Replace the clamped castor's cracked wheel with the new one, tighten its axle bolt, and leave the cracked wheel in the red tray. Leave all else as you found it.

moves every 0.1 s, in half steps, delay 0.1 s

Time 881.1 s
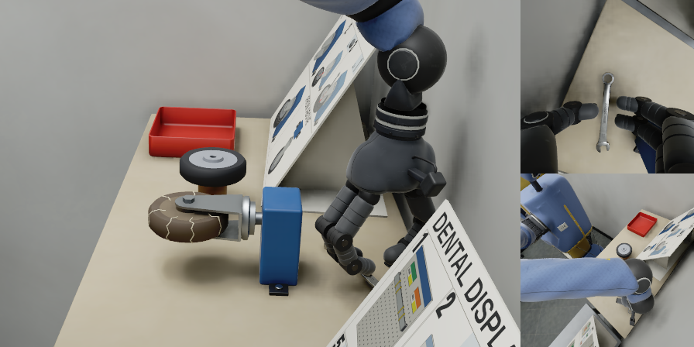C523 R544612454494600498409494460025t500476659i515523660m485523660e464494389

hold
hold
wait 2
R496506505
R496516508
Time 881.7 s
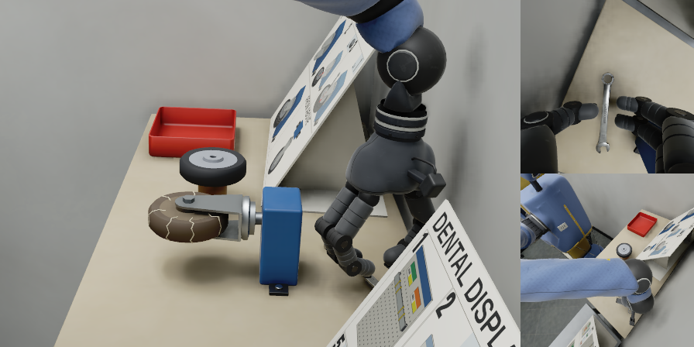C523 R544612454494600498409494460025t500476659i515523660m485523660e464494389

R496522508
R496522505
R497518502
R497512502
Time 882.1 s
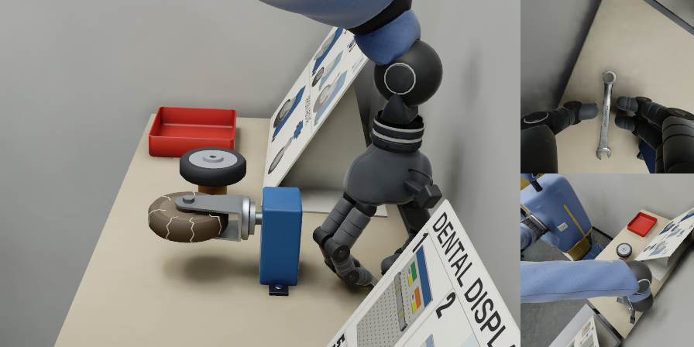C523 R544616455494600498409494460025t500476659i515523660m485523660e466496389

hold
hold
hold
Rt500505500i500495500m500495500
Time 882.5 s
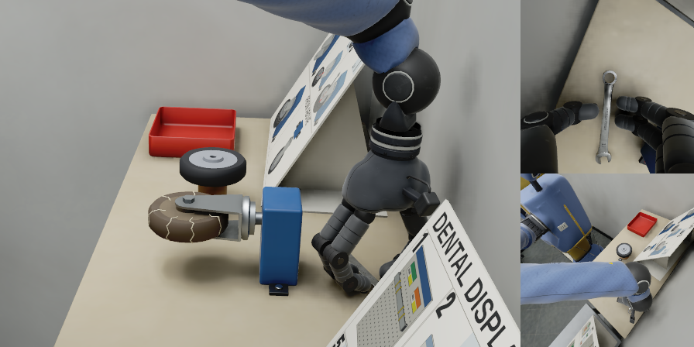C523 R544618455495600498409494460024t500476658i515523660m485523660e466497389

hold
Ri500495500m500495500
Rt500503501i500495500m500495500
Ri500495500m500495500
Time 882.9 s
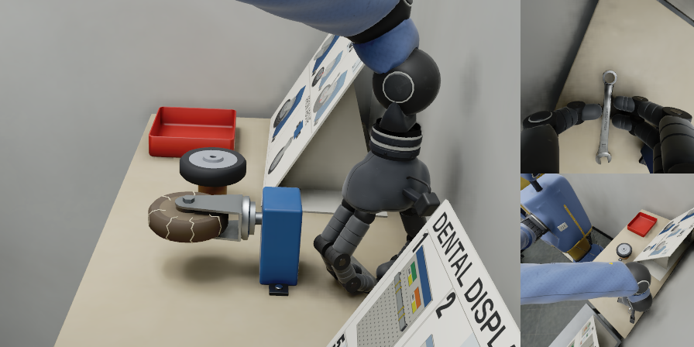C523 R544618455495600498409494460015t500481658i515518660m485518660e466497389

Rt500503500i500495500m500495500
Rt500503500i500495500m500495500
Rt500504500i500495500m500495500
Rt500500499i500499499m500499499
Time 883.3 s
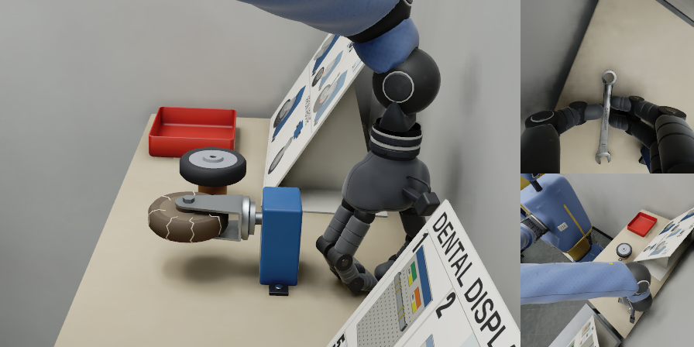C523 R543618455495600498409494460007t500483659i515513660m485513660e466497389

Rt500502498i500498498m500498498
hold
Rt500504499i500497499m500497499
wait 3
R498496501
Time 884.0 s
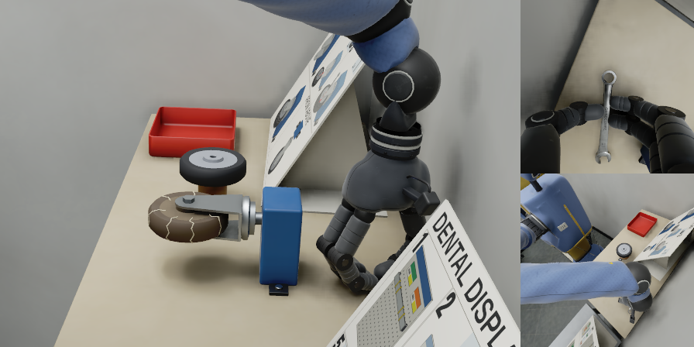C523 R544618455495600498409494460006t500484658i515512660m485512660e466497389

R498490501
R498472501
R497450502
R497424502t500504498i500496498m500496498
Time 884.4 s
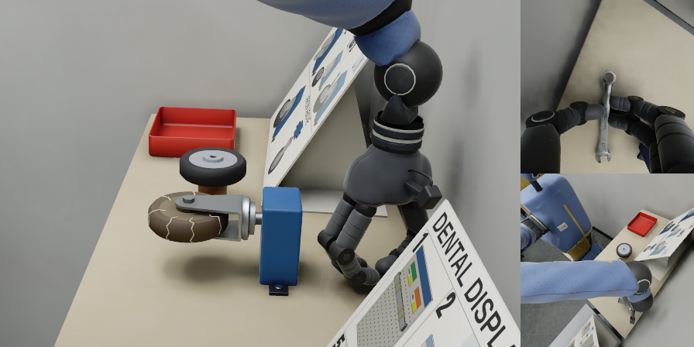C523 R544615455495600498409494460005t500484659i515512660m485512660e466496389

R498404501
R497392500t500505497i500495498m500495498e471450525
R490394500498504501500t500503498i500497499m500496498e468450524
R471414495498512501500e470462500
